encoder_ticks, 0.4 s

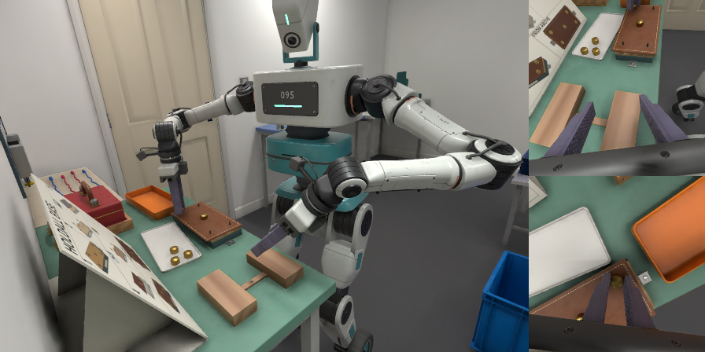R joints 60 59 -66 115 -105 94 100, 405 -274 868, 1 0 -100, -74 -67 -1, 22. L joints 42 60 -52 112 -83 58 -44, 433 126 902, 12 -70 -71, -99 -17 0, 76. Torso joints 367. Base. Camera 874 517 1281, -71 -62 -34, -63 77 -7
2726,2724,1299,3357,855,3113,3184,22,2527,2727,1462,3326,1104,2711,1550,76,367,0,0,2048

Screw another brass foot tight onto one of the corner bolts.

2691,2717,1341,3354,846,3129,3784,13,2527,2727,1462,3326,1103,2711,1550,76,367,0,0,2048
